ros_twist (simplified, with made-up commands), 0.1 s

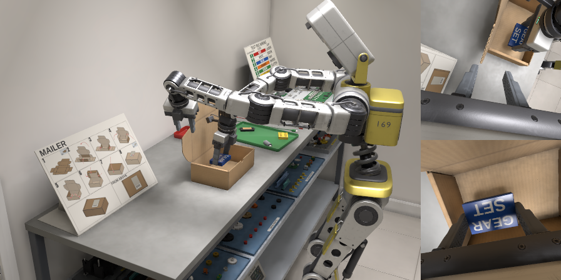R 510 99 940, 17 -3 -99, -20 -98 0, 79. L 603 234 1104, 0 -42 -91, -100 3 -1, 44. Base. Camera 69 1688 1699, 27 -88 -38, -96 -29 0

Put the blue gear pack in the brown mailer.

right_twist: {linear: {x: 0.035, y: -0.006, z: -0.175}, angular: {x: 0.00, y: 0.00, z: 0.00}}
right_gripper: {position: 0.069}
left_twist: {linear: {x: 0.000, y: 0.000, z: 0.000}, angular: {x: 0.00, y: 0.00, z: 0.00}}
left_gripper: {position: 0.044}
cmd_vel: {linear: {x: 0.000, y: 0.000}, angular: {z: 0.00}}
